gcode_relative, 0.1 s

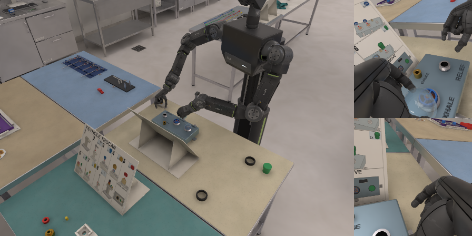R 440 -333 115, 22 41 -88, 88 -47 0, 32, tips 13 8 104, 13 70 105, 5 37 62, -8 34 55, -18 33 50. L 391 -153 138, -20 -39 -90, -90 44 1, 26, tips 13 -12 104, 13 -64 106, 6 -37 57, -8 -34 52, -18 -34 47. Base. Camera 1136 841 1154, -44 -63 -64, -81 59 -2

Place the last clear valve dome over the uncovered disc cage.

T2 G91 G1 X4.7 Y-8.9 Z-9.6 A0.1 B0.1 C-0.3 S11.3
